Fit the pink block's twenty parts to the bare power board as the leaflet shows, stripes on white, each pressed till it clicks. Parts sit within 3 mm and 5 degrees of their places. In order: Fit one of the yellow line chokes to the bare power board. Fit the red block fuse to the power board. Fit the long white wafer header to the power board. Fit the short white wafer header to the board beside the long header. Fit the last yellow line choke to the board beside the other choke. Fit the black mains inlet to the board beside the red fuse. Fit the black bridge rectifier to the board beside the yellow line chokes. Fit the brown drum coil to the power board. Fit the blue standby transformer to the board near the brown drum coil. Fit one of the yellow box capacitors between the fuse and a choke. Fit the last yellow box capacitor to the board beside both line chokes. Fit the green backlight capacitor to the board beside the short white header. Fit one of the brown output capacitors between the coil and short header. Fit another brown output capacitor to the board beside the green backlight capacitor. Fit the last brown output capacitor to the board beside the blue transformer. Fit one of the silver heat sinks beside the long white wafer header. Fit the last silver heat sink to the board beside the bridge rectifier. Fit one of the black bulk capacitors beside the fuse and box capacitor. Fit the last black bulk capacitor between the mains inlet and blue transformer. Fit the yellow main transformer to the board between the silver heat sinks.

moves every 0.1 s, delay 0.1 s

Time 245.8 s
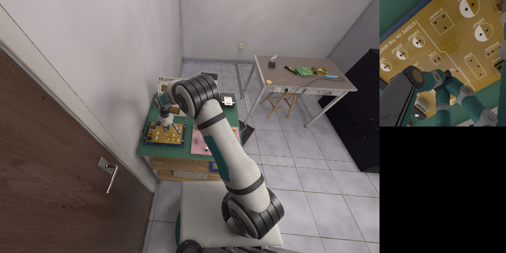C554 R458699396495600500507500600002t500492646i595469643m506507647r495508646l407470644e505573332

R467507518
R476513513
R488515507
R497513502
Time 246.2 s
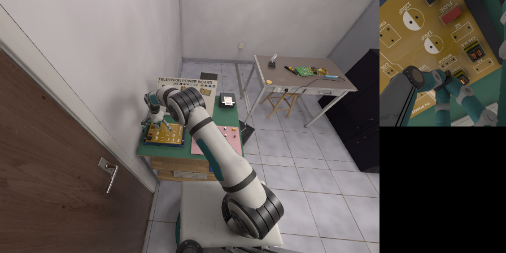C554 R445704403495600500507500600002t500492646i595469643m506507647r495508646l408470644e499586335

R501509499
R501505499l499500499
R501502499
hold
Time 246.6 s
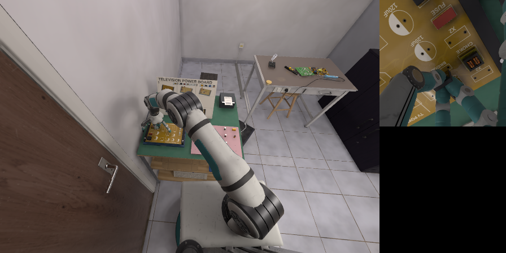C554 R444708403495600501507500600002t500492646i595469643m506507647r495508646l408470644e499588335

Rm485478480l502500501
hold
hold
R501499499501502501500
R501500498503503501500
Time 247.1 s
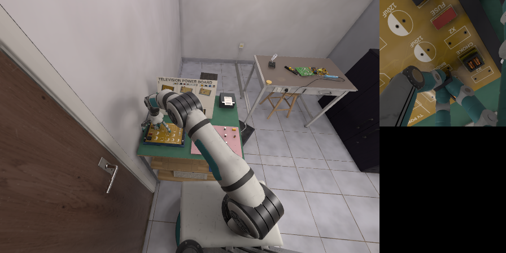C554 R444708403494600501508499600002t500492646i595469643m506507647r495508646l409470645e499587335

R502502498
R501503499501501501500
R501503499
R501503499500500500500
